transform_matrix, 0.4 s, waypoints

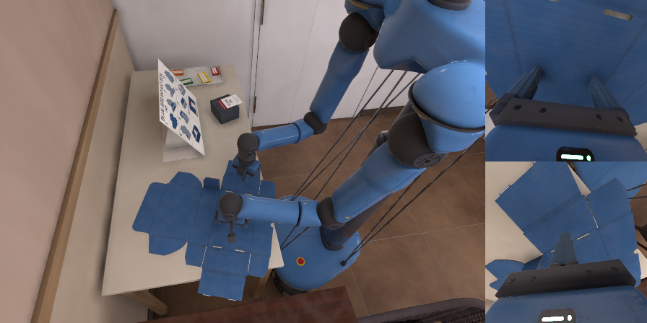R 406 -41 63, 1 0 -100, -86 50 -1, 0. L 458 138 17, -3 -16 -99, 98 -17 0, 94. Base. Camera 455 564 1002, -3 -59 -80, -100 2 3
right matrix: -0.504 -0.864 0.008 0.406 -0.864 0.504 0.001 -0.041 -0.005 -0.006 -1.000 0.063; gripper: 0.000
left matrix: 0.173 0.985 -0.028 0.458 0.972 -0.175 -0.159 0.138 -0.161 0.000 -0.987 0.017; gripper: 0.094
base: 0.000 0.000 0.000

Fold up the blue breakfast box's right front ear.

right matrix: -0.504 -0.864 0.000 0.317 -0.864 0.504 -0.001 -0.085 0.001 -0.001 -1.000 0.050
left matrix: 0.173 0.984 -0.032 0.457 0.970 -0.176 -0.167 0.138 -0.170 -0.002 -0.985 0.002
